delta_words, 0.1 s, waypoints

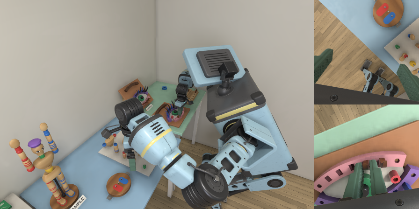R 171 700 1003, -1 100 0, -57 0 -82, 12. L -94 495 430, -1 100 0, -9 0 100, 110. Base. Camera 1492, 0 53 85, 100 1 0

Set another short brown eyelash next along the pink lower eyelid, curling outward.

R up 17 tipaway 0 L right 0 B500500500
